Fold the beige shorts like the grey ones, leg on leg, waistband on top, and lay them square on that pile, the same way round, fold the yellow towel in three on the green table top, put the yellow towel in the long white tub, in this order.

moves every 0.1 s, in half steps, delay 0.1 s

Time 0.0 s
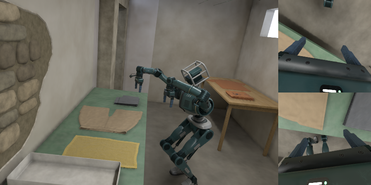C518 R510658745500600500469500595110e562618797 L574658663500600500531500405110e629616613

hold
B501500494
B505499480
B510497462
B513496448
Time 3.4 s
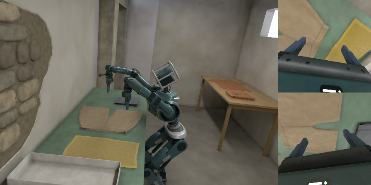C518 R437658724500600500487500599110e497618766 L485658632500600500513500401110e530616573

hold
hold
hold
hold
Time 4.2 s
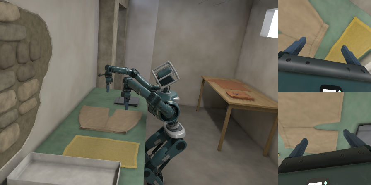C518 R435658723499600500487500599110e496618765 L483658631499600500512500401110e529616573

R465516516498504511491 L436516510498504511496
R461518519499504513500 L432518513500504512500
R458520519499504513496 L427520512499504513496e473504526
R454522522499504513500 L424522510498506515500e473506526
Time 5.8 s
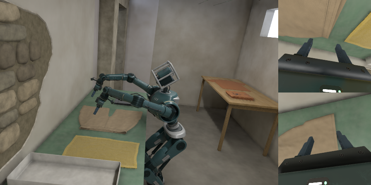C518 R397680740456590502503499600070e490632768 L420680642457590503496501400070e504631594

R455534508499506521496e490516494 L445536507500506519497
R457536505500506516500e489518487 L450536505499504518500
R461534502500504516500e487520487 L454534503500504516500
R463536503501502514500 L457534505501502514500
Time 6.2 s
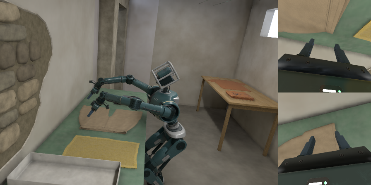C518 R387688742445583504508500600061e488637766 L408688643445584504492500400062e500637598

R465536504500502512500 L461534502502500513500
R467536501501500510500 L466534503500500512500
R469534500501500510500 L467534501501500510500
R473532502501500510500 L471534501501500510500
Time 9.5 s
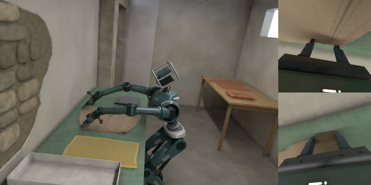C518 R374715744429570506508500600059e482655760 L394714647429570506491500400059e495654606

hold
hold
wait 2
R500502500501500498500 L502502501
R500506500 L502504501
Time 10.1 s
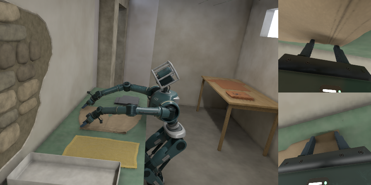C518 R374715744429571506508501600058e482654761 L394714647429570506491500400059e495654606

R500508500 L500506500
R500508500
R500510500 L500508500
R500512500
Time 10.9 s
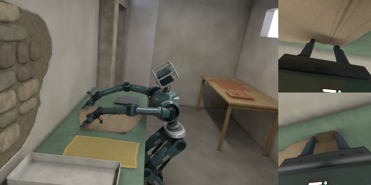C518 R374715744429570506508500600058e482655761 L395714647429570506491500400059e495654606

hold
L500512500
R500510500
hold
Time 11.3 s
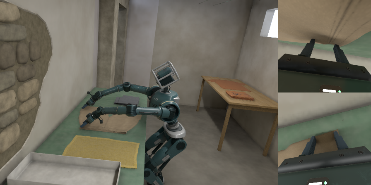C518 R374715744429570507508499600055e482655761 L395714647429570506491500400055e495654606

R500512500499502497494 L500510500499500497495
hold
R500512500499500497500 L500510500501500498497
hold
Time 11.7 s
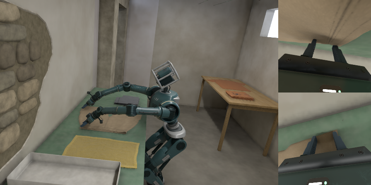C518 R374715744429570507509499600049e482655760 L395714647429570506491499400050e495654606

R502512501499500497495 L500512500501500498497
hold
R500512500499500497497 L500512500499500497497
hold
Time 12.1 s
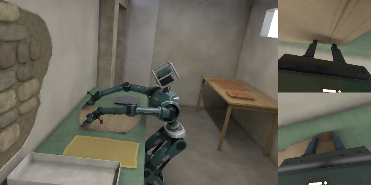C518 R374715744429570507509499600044e482655760 L395714647428569506491500400045e495654606

R500512500499500497497 L500510500501500498496
hold
R500512500498500499497 L500512500
hold
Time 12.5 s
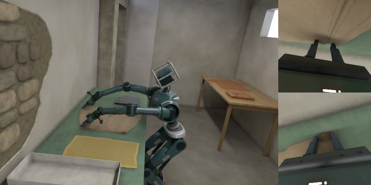C518 R374715744429570507509499600039e482655760 L395714647428569506491500400038e495654606

R500512500499500497497 L500512500500500496495
hold
R501514498499500497497 L502510501499500497497
hold
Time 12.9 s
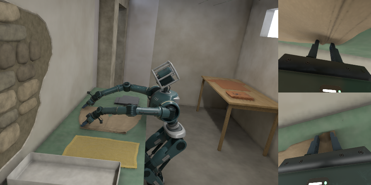C518 R374715744429570507509500600033e482655760 L394714647429570506491500400034e495654606

R500512500499500497496 L500512500501498498497
hold
L500512500501500498497
hold
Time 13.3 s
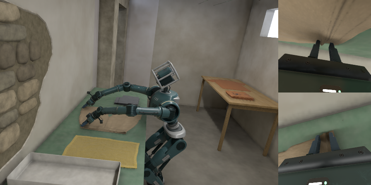C518 R374715744429570506509500600027e482655760 L395714647429570506491500400028e495654606

R502512501501500498494 L500510500499500497496
hold
L498512499
hold
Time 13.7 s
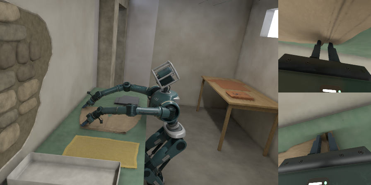C518 R374715743429570507509499600022e482655761 L395714647429570506491499400023e495654606

R499514502499500497495 L500510500501500498494
hold
R501512503499500497497 L499512497
hold
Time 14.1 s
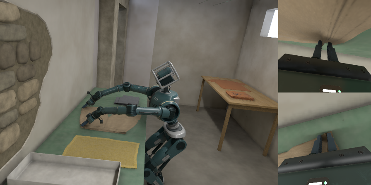C518 R374715743429570506509500600017e482655760 L395714647429570507491500400017e495654606

R501514503501502498496 L499512497499500497494
hold
R501512503
L499512497499498497500
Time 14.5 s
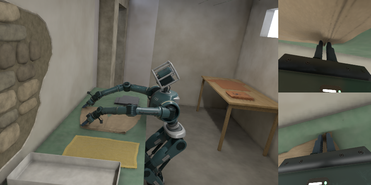C518 R374715743429570506509500600012e482655761 L395714647429570507490500400012e495654606

R501512503499500497495 L499512497499498497496
hold
L499512495499498497497
hold
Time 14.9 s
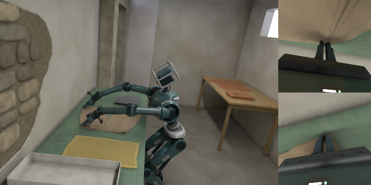C518 R375715743429570506508501600009e482655761 L395714648429570507491500400008e495654606

R499514506501502498495
R499514506501502498495 L500512493
hold
R500512504 L500512493498500499490
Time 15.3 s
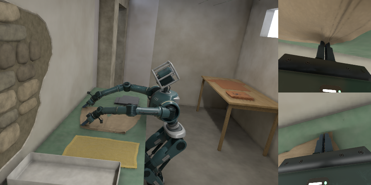C518 R375715743429570506509501600004e482655761 L395714648429570507491501400005e495654606

hold
R499512506502500497490
hold
hold
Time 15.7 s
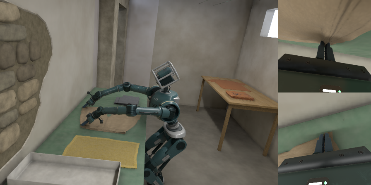C518 R375715743429570506508500600004e482655761 L395714648428569507490500400004e495654606

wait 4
R500508504 L500506493
R502500504 L501502494498498496500
R502494504 L503496495
R504486505 L505490496499496497500
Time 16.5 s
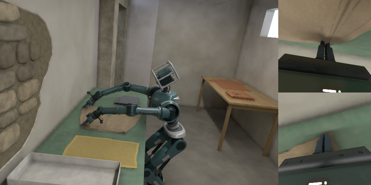C518 R375715743430571506508500600003e482654761 L395714648429570507490500400004e495654606

R505480503 L506486494
R508476502502502501500 L506484494498498499500
R509474501 L506482494
R511474502 L508480495498498499500
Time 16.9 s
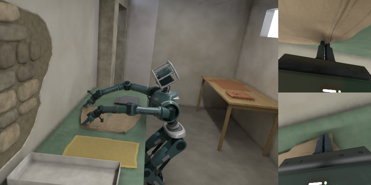C518 R376711742430571506508500600003e483652763 L396712648430571506491500400004e495652605

R512470503 L509478496
R513470501 L509480496499498497500
R516466500 L509478496501498498500
R520466502503500499500 L512478496
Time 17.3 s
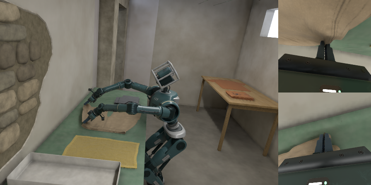C518 R379706742430571506509500600003e485647765 L398708648431572505492500400004e496649604

R522466502 L515478495500498500500
R523466500 L516478496500496500500
R528466500503498499500 L517478499
R531464500 L518478497503498499500
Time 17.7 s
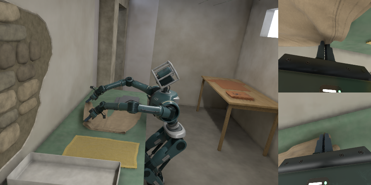C518 R383698742430571507509499600003e488642770 L401703647431572505493500400004e497645601

R533464499 L518478497
R534464497502500501500 L520480498
R537466497 L520480498500498500500
R539466498503498499500 L520478498
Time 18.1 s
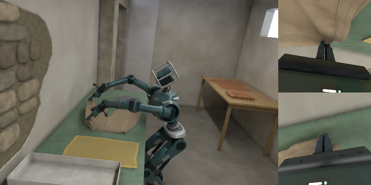C518 R390691741430571507507498600003e492637775 L405699647431572505494502400004e499641597

R539464498 L522480499503498499500
R539466498e524476519 L522480499
R540468496 L522482499500498500500
R542468497503498499500 L520482498500498500500
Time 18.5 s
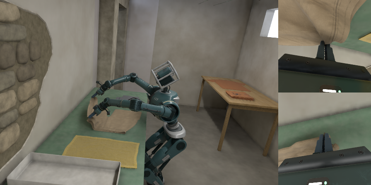C518 R398684740430571507506497600003e497632780 L410694647431572505495503400004e502637594

R540470496 L520484498
R537472497 L522484499
R536474498 L520484498502498501500
R534476497 L517486499
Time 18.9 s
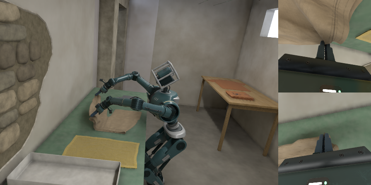C518 R407677739430571507505495600003e502629784 L414690646431572505496503400004e504634591

R532478498503498499500 L516488500
R526482499 L514490499
R515488498 L508494498501498498500
R505496499
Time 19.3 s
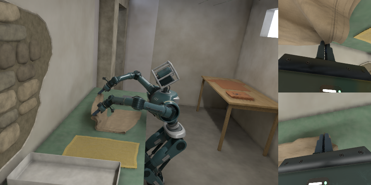C518 R414672739430571507505494600003e506628787 L418688646430571505497504400004e506632589

hold
hold
hold
hold
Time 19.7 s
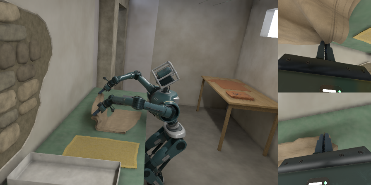C518 R414672739430571507505494600003e506628787 L418688646431572505498504400004e506632589

hold
hold
hold
hold
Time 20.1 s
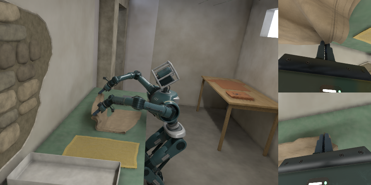C518 R414672739430571507505494600003e506628787 L418688646431572505498504400004e506632589

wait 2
L500500500 B497503498
B491508493
B484515488
B477521484
B472526480
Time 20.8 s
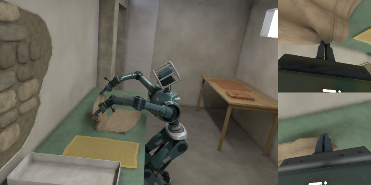C518 R419672739430571508506494600003e512628786 L421688646431572506496504400004e508632588

B468530476
B465533474
B463536472
B462537471
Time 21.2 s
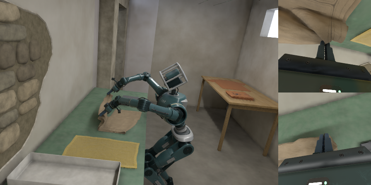C518 R438672739431571513513494599003e534628779 L434688646431572511489504401004e516632582

B461537471
B462536472
B464534473
B468531476
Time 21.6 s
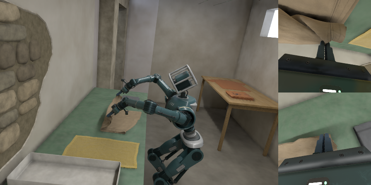C518 R462672736432571519521494598003e561628768 L450688645432572516481504402004e526632573

B472527479
B477522483
B482516487
B488510491
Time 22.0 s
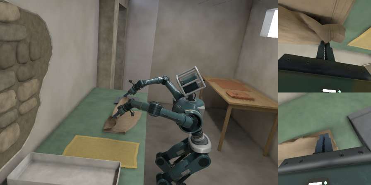C518 R480672733434571523528494596003e581628759 L462688642434572521474504403004e533632566

hold
hold
hold
hold
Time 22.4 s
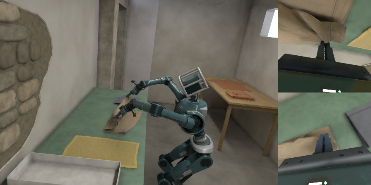C518 R484672733434571524529494595003e586628757 L464688642434572522473504404004e535632565

hold
hold
hold
hold
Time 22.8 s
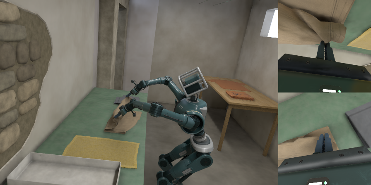C518 R484672733434571524529494595003e585628757 L464688642434572522473504404004e535632565

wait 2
R495496501500500504500 L497498501500498504500
R488492500502498508500 L493496500502498508500
R483490501503496511500 L490494501502498513500
R481488500502496513500 L487494499501496514500
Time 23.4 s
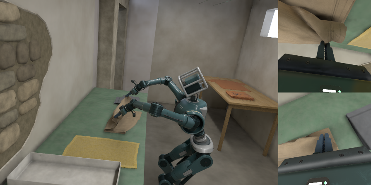C518 R482671733431568524528495596003e585628757 L463687642431569522474504404004e535632565

R480486502501496514500 L486494501501496514500
R477486503501494517500 L486494501502496515500
R475484503501494517500 L485494502501494517500
R474484501501494517500 L485492502502494520500
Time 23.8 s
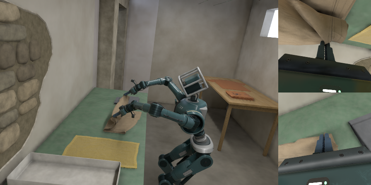C518 R478668733423560522525497597003e586629758 L460686642423560520477502403004e535633566

R473482502502494520500 L485490502502494520500
R473482502502494520500 L485490502502494520500
R473482502502494520500 L482490503502494520500
R471482501502494520500 L481492500502494520500
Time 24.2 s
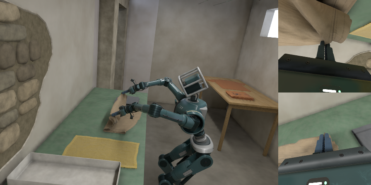C518 R472665734415548519521498598003e585631758 L457684643414548517481501402004e534635568

R471482501502494520500 L481492500502494520500
R473482502502494520500 L483492501502496520500
R473484502502494520500 L485492502502496520500
R473484502502494520500 L485492502502494520500
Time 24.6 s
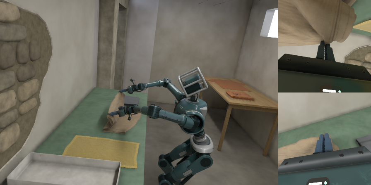C518 R466661734408535516516499599003e584634759 L453682644408535515484500401004e532638570

R476484502500494519500 L483492501501494517500
R477484503501494517500 L486494501501494517500
R477484503502494515500 L487492502502494515500
R478486501501496514500 L487494502502496515500
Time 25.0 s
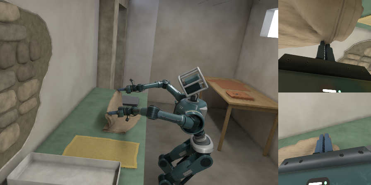C518 R460658735403523512512500599003e582638759 L450681644403522511489500401004e531641573

R483488501502496513500 L490494501502498513500e500496516
R487492502501496510500 L493496500501498510500e502482524
R495496501 L496494500
L498500499499498502500
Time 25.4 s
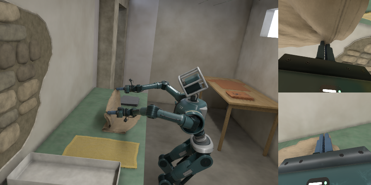C518 R457656735401515509509500600003e580641759 L447680644401514509491500400004e531641577

hold
L500500500
hold
hold
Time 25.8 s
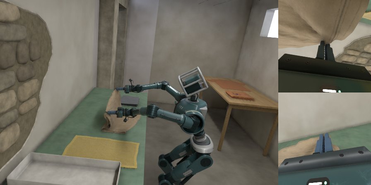C518 R457656735401515509509500600003e580641759 L447680644401514509491500400004e531640578

hold
hold
hold
hold
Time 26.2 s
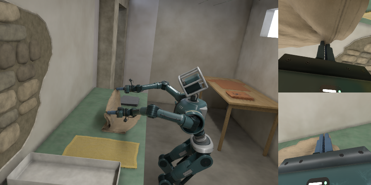C518 R457656735401515509509500600003e580641759 L447680644401514509491500400004e531640578

hold
hold
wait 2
R497492501 L498496499
R496484500501500503500 L496492500
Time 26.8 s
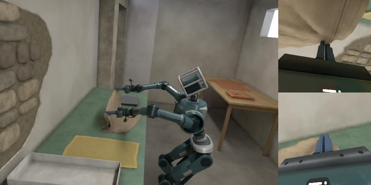C518 R457656735401515509509500600003e580641759 L447680644401514509491500400004e531640578

R491478499 L493490500
R488478500 L492490502
R486480501 L490490501
R483482501 L490490501
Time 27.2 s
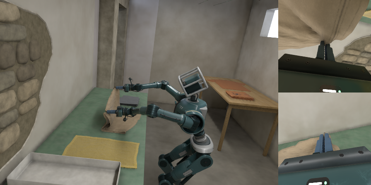C518 R455652735401514509509500600003e579640758 L446678645401514509491500400004e531640578

R480488502e486484485 L488492500
R476494502 L487494502
R473496502 L487496502
R468500502 L487498502
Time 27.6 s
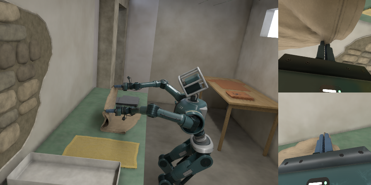C518 R451649735401513509509500600003e576637755 L443676645401514509491500400004e531640579

R467500504 L488498500
R467498504 L487498499
R471498501 L488498500
R476500502 L490500501
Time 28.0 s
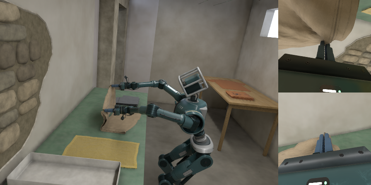C518 R444649736401513509509500600003e571637750 L441676645401514509491500400004e531640580

R486500503 L496500500
hold
R500498500
hold
